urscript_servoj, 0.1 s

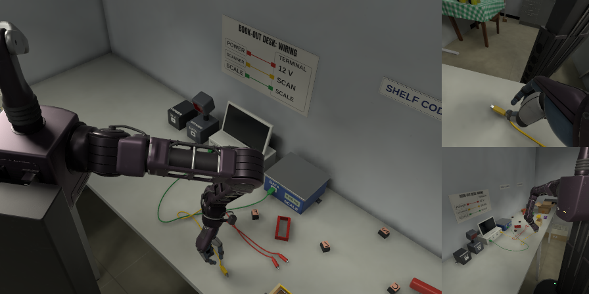R joints 55 80 -121 106 -99 56 86, 127 -400 47, -14 -46 -87, -66 70 -26, 4, tips 13 27 103, 14 51 104, 5 37 62, -8 34 55, -18 33 50. Torso joints 849. Base. Camera -549 -509 1139, 73 11 -68, 16 -99 1
servoj([0.9680, 1.3914, -2.1087, 1.8526, -1.7199, 0.9777, 1.4923])
rq_move(242)
set_thumb([0.013, 0.027, 0.103])
set_index([0.014, 0.051, 0.104])
set_middle([0.005, 0.037, 0.062])
set_ring([-0.008, 0.034, 0.055])
set_little([-0.018, 0.033, 0.050])
set_torso([0.849])
set_base([0.000, 0.000, 0.0000])

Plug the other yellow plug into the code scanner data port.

servoj([0.9067, 1.3879, -2.1356, 1.8735, -1.9235, 0.8711, 1.6919])
rq_move(255)
set_thumb([0.015, 0.047, 0.095])
set_index([0.017, 0.032, 0.096])
set_middle([0.005, 0.037, 0.060])
set_ring([-0.008, 0.034, 0.053])
set_little([-0.018, 0.033, 0.048])
set_base([0.000, 0.000, 0.0003])
